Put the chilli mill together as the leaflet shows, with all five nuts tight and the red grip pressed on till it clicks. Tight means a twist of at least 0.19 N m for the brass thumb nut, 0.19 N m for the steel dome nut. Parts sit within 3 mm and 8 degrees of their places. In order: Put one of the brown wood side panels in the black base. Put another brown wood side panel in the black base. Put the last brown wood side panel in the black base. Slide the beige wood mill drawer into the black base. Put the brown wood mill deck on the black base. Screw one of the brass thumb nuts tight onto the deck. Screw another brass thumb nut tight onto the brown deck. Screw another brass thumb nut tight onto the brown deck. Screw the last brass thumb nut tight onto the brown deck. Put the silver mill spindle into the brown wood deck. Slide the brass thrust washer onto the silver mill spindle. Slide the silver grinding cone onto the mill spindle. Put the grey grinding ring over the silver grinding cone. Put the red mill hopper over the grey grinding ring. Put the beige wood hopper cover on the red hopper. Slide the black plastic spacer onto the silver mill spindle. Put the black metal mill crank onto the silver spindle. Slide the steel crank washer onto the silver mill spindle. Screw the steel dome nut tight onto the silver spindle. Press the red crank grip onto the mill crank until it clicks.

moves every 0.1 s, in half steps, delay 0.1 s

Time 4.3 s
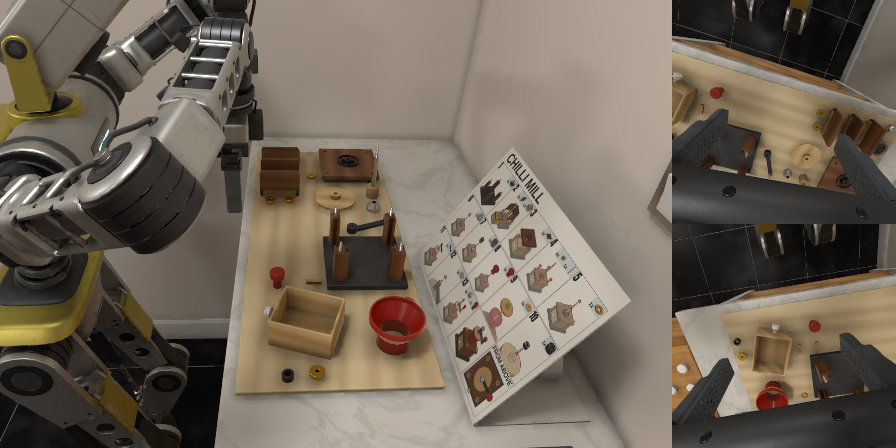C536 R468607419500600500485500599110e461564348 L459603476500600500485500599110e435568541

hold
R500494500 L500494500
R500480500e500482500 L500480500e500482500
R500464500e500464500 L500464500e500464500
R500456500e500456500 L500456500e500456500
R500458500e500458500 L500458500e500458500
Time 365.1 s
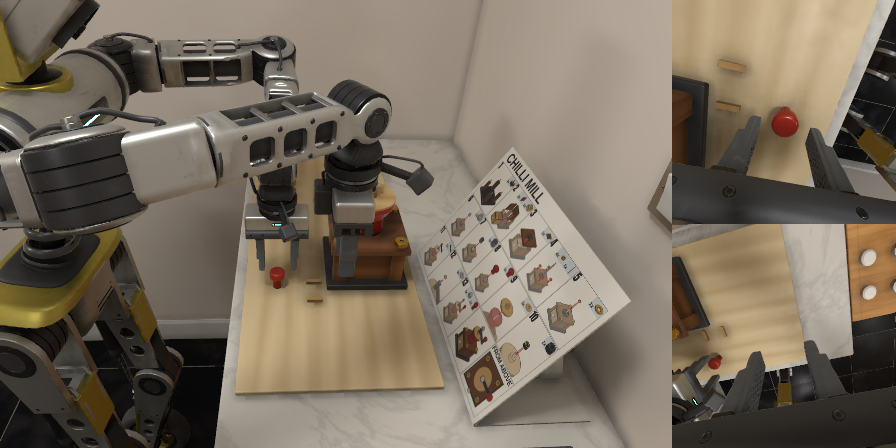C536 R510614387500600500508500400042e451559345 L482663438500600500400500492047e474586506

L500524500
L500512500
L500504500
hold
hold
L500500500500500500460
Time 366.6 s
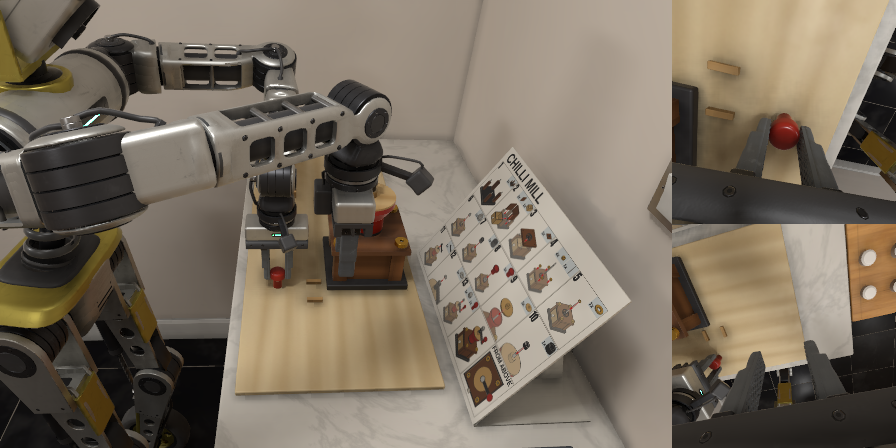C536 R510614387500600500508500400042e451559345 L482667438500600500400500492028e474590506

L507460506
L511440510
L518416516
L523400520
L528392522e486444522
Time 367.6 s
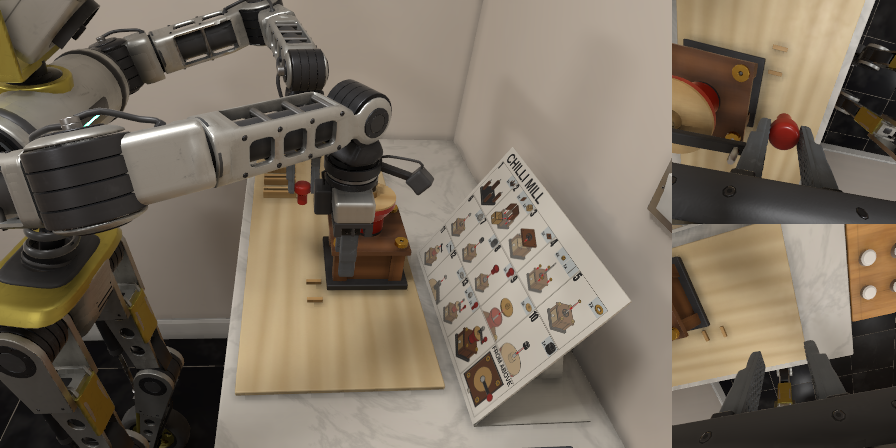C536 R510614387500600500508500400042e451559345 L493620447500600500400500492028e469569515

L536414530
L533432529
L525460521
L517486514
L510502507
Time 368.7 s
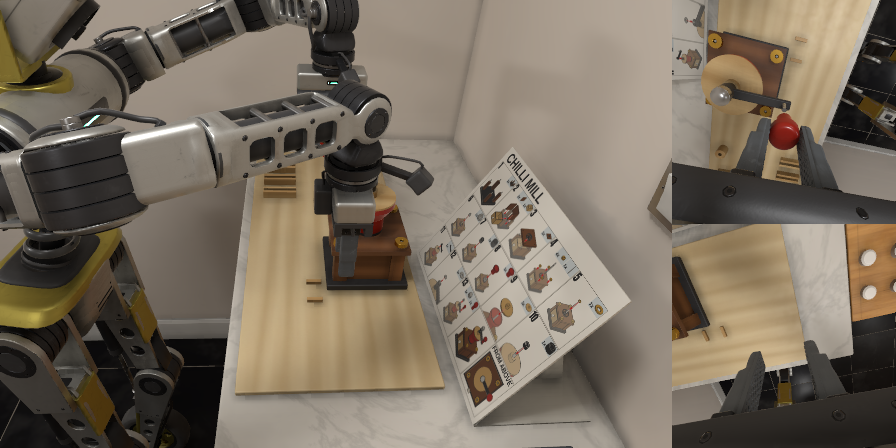C536 R510614387500600500508500400042e451559345 L503603455500600500400500492028e467562516

L498512501
L500522500
L500530500
L500530500
L500526500
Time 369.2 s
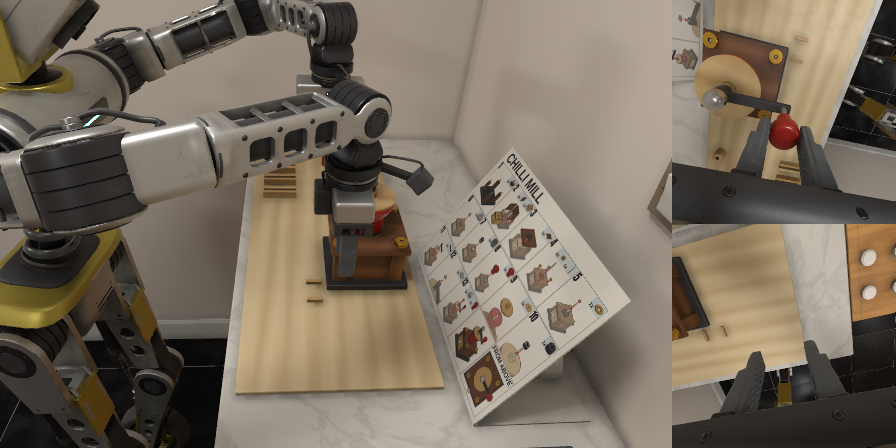C536 R510614387500600500508500400042e451559345 L503608455500600500400500492028e467564517

L498524501
L500520500
L502518499
L504518498
L504514498
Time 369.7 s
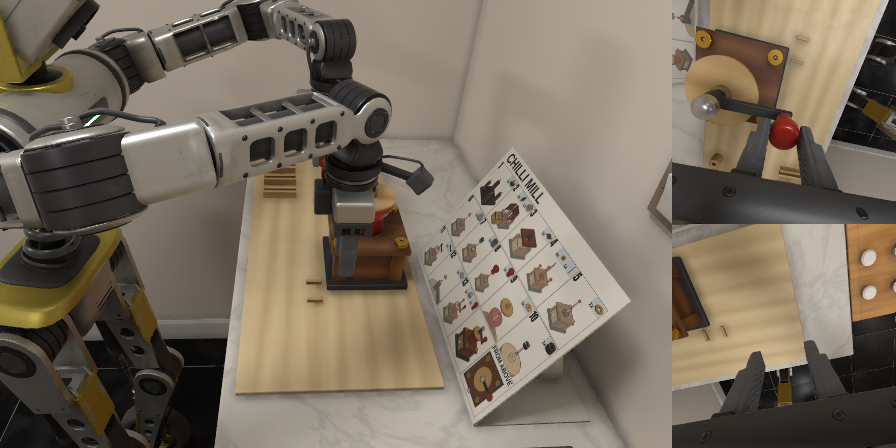C536 R510614387500600500508500400042e451559345 L503614455500600500400500492028e468567517

L504510498
L504510500
L507512501
L510516502
L510518502
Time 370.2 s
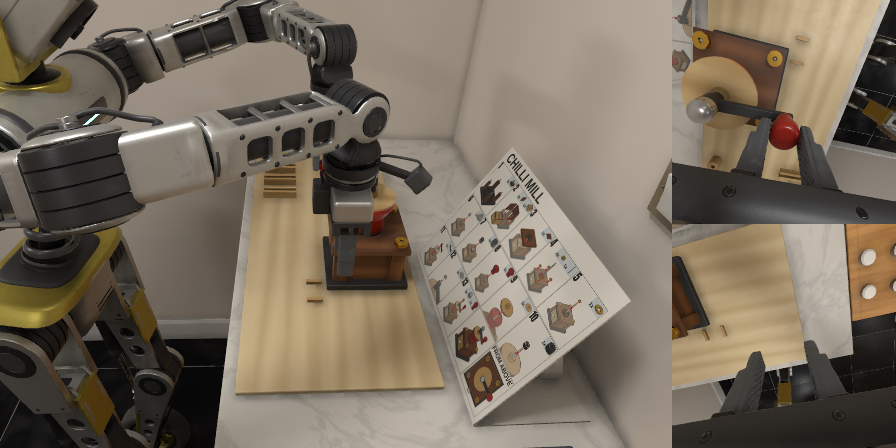C536 R509613387500600500508500400042e451559345 L503616455500600500400500492028e468568517

L510520502
L512520503
L511514504
L508510503e498494501
L508502503
L505496502501500502500
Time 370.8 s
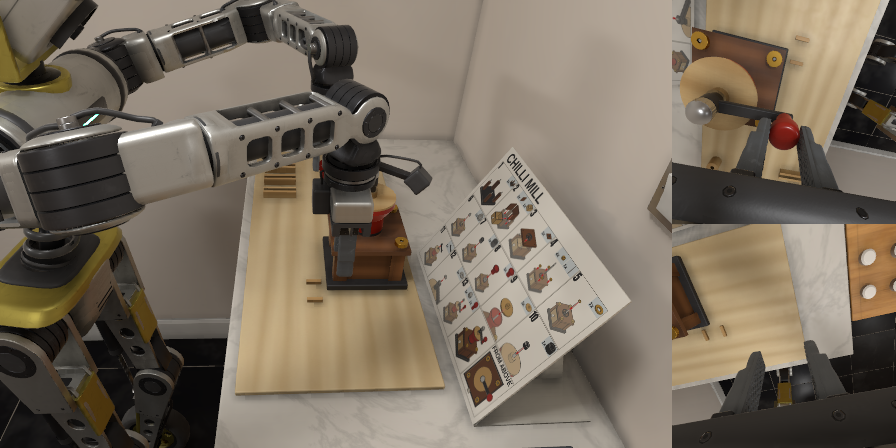C536 R509614387500600500508500400042e451559345 L503616455499600500400499492028e468568517

L507494501500500504500
R502500499 L507492501499500507500
L507492501
L504494500500500504500
hold
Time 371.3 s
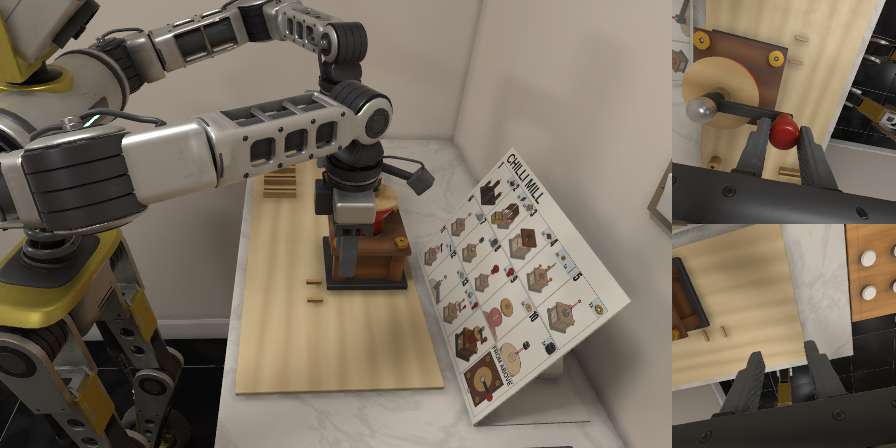C536 R510614387500600500508500400042e451559345 L505615455496600499400496492028e468567516

hold
hold
L498498501501500497500
L496500500
L494502501500498496500
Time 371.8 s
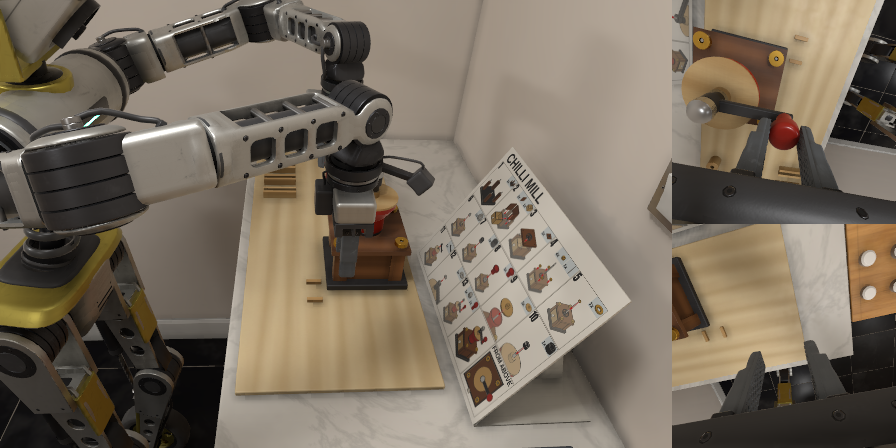C536 R510614387500600500508500400042e451559345 L505615455495600500400495492028e469567515

L492504502501500493500
L492502502501500493500
L496500500
L497500499
hold
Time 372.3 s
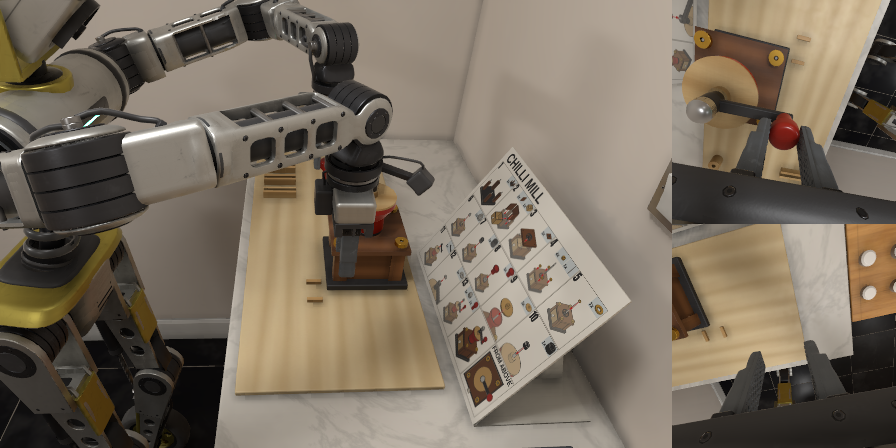C536 R510614387500600500508500400042e451559345 L503616455499600500400499492028e468567517

hold
hold
L500498500500500500514
hold
hold
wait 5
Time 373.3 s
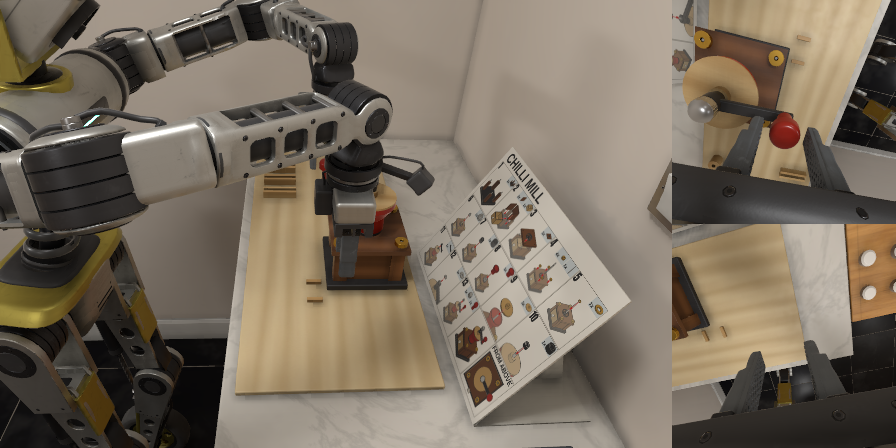C536 R510614387500600500508500400042e451559345 L503615455500600500400500492042e468567517

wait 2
L498494501
L498484501
L500470500
L502458499
L500450500
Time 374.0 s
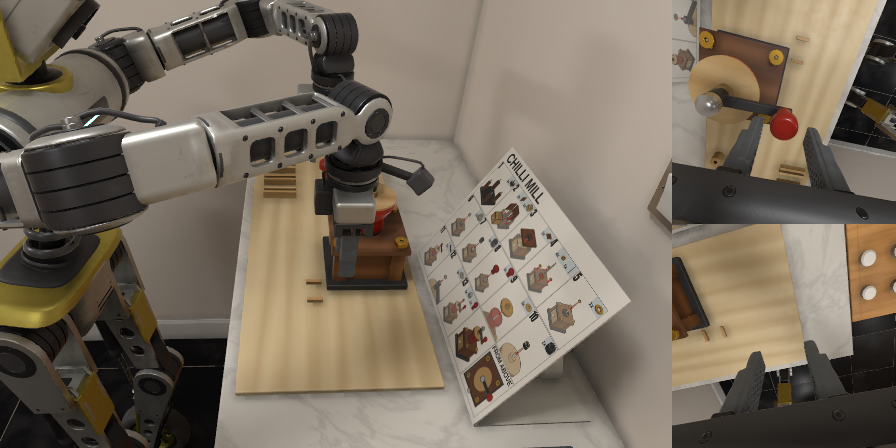C536 R510614387500600500508500400042e451559345 L503612455500600500400500492042e467565517

L500452500
L500462500
L500476500
L500488500
hold
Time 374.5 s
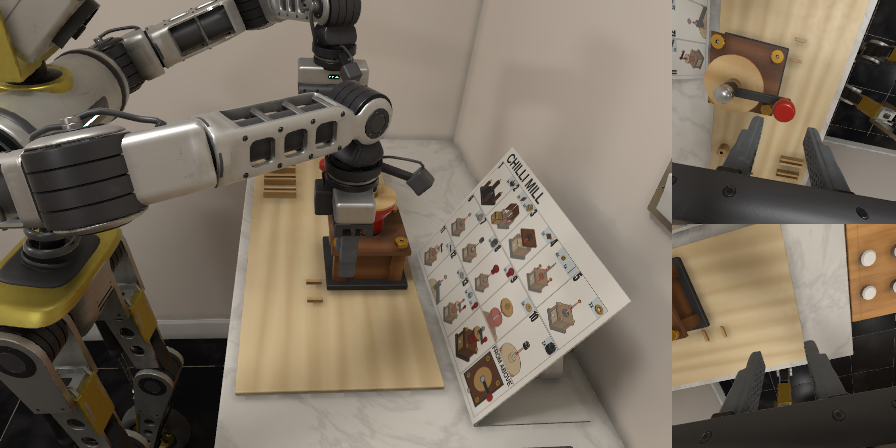C536 R510614387500600500508500400042e451559345 L503601455500600500400500492042e466561515

L500500500
hold
hold
hold
hold
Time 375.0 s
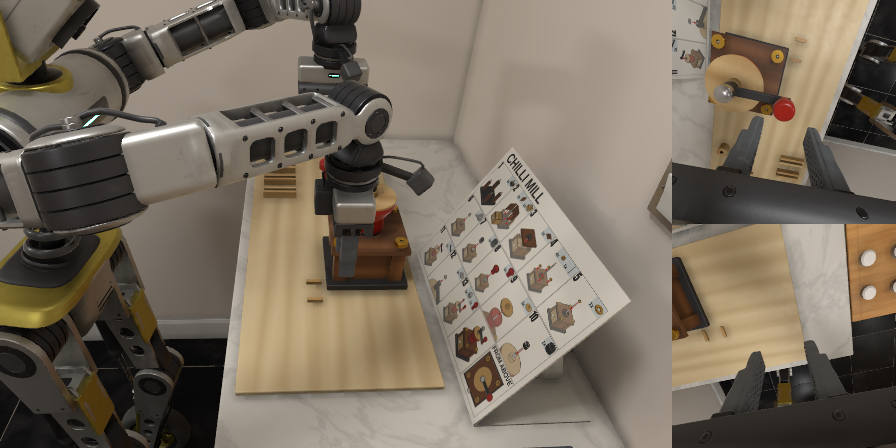C536 R510614387500600500508500400042e451559345 L503600455500600500400500492042e466561515

hold
hold
hold
hold
hold
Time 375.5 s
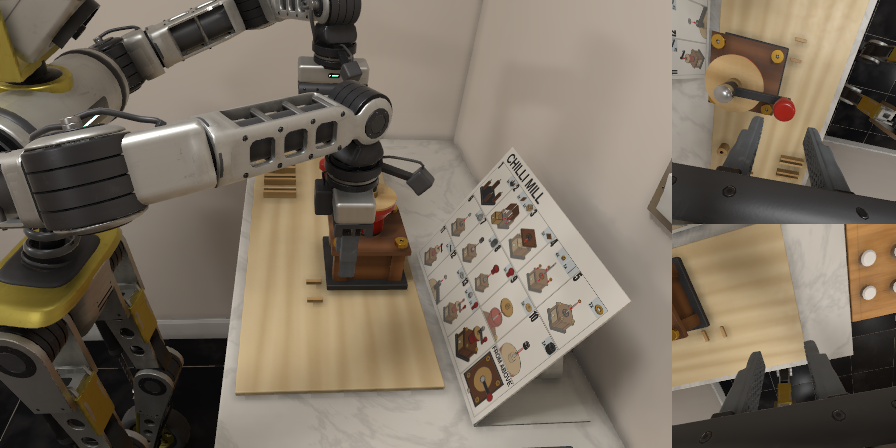C536 R510614387500600500508500400042e451559345 L503600455500600500400500492042e466561515

done
